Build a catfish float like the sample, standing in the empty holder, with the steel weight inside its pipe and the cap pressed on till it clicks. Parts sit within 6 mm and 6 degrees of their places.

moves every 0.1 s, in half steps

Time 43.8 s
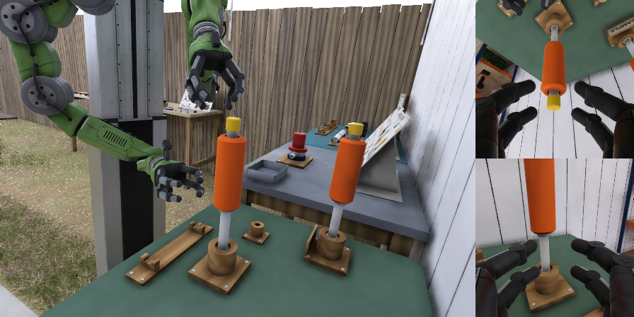C517 R474566395560499420420500440038t518473647i518527646m482527646r482473646e376523428 L488513396525581447591499542045t518530647i518470646m482470646r482529646e469512487

L493490517
L497496507
hold
hold
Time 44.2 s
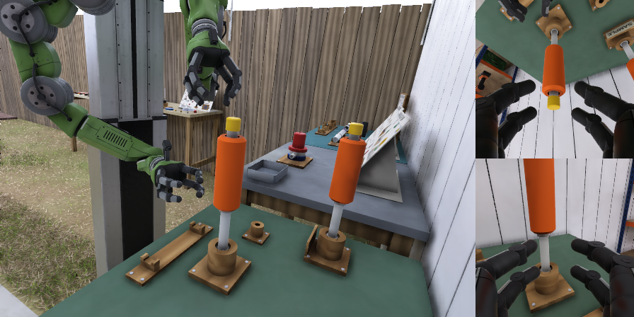C517 R474567395560499420420500440038t518473647i518527646m482527646r482473646e376523428 L487512398525582448591499542045t518530647i518470646m482470646r482529646e468511488

hold
hold
hold
hold
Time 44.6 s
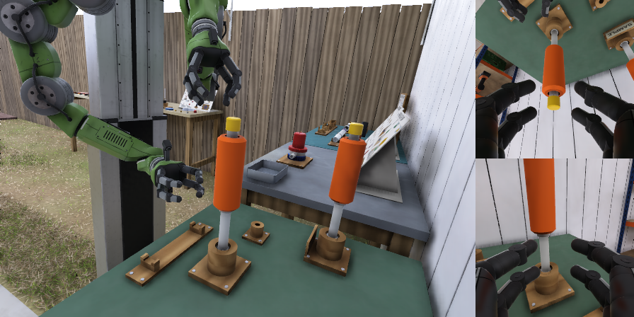C517 R474567395560499420420500440038t518473647i518527646m482527646r482473646e376523428 L487511398525582448591499542045t518530647i518470646m482470646r482529646e468511488

hold
hold
hold
hold
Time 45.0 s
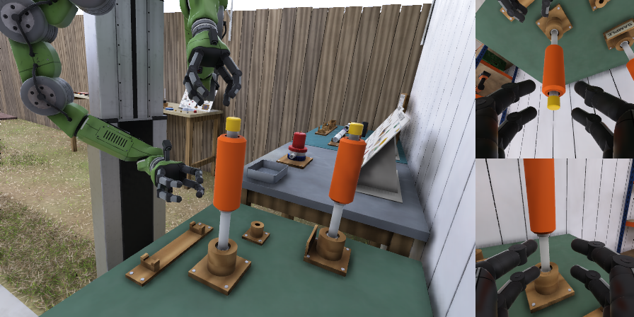C517 R474567395560499420420500440038t518473647i518527646m482527646r482473646e376523428 L487512398525582448591499542045t518530647i518470646m482470646r482529646e468511488

done
